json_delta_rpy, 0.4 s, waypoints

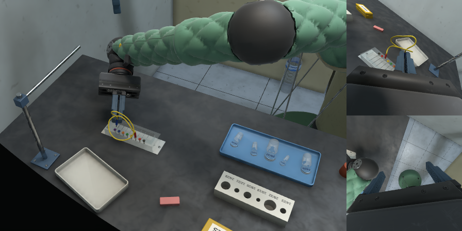R 820 -55 232, 0 0 -100, 0 -100 0, 110. L 855 294 88, 17 94 -29, 98 -11 19, 4. Camera 826 967 802, -12 -67 -73, -99 17 0

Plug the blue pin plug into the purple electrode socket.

{"right": {"position": {"x": -0.2, "y": -0.8, "z": 0.3}, "rotation": {"roll": 0.0, "pitch": -0.1, "yaw": 0.0}}, "left": {"position": {"x": 8.5, "y": -17.0, "z": -19.2}, "rotation": {"roll": 6.8, "pitch": 9.6, "yaw": -2.3}, "grip": 0.01}}
